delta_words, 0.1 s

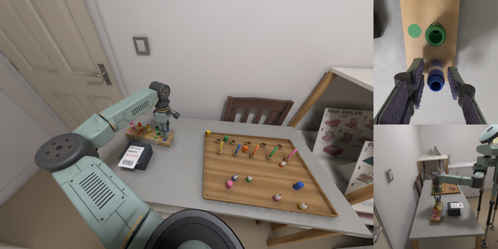R -116 497 494, 0 100 0, 28 0 96, 34. Base. Camera 580, 0 67 74, 100 0 0

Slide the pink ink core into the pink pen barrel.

R right 2 up 38 tipaway 0
